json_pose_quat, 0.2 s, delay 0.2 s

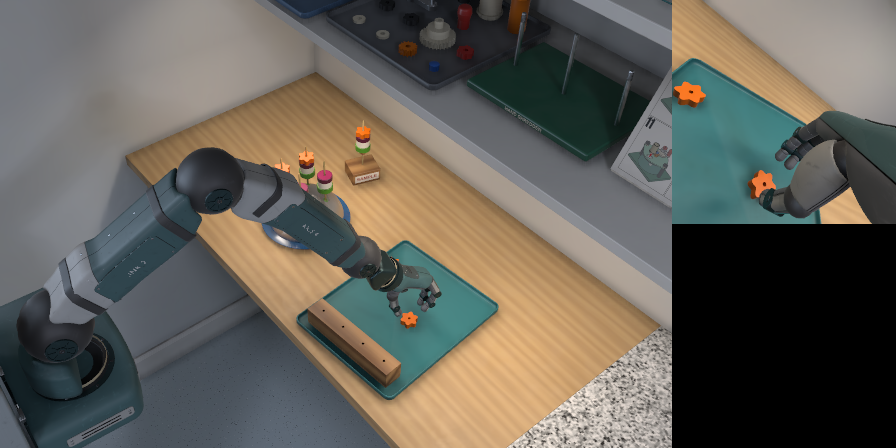R 682 -122 51, 2 -1 -100, 98 -22 2, 37, tips 15 21 125, 21 73 126, 4 73 125. Camera -37 -920 1316, 40 59 -70, 82 -57 -1
{"arm": {"position": [0.682, -0.122, 0.051], "rotation": [0.009, 0.779, 0.626, 0.007], "gripper": 0.037, "thumb": [0.015, 0.021, 0.125], "index": [0.021, 0.073, 0.126], "middle": [0.004, 0.073, 0.125]}}

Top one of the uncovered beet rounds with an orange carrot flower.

{"arm": {"position": [0.682, -0.122, 0.028], "thumb": [0.015, 0.020, 0.125], "index": [0.021, 0.074, 0.126]}}
